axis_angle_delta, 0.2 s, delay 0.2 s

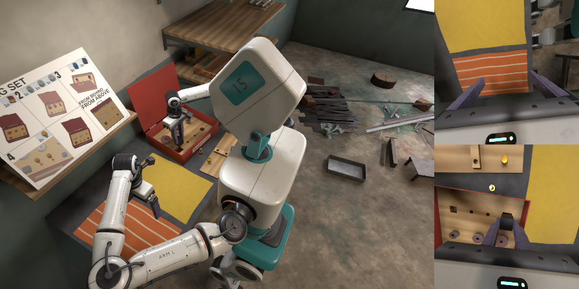R 532 -179 121, -1 -1 -100, 12 99 -1, 36. L 391 249 212, 0 0 -100, -100 0 0, 128. Base. Camera -41 510 1039, 30 -60 -74, -88 -47 3

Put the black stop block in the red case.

right position: 0.9 0.0 -4.3; rotation: 0.48 -0.85 0.22 0.6; gripper: 2.6
left position: 0.0 0.0 0.0
base: 0.0 0.0 0.0
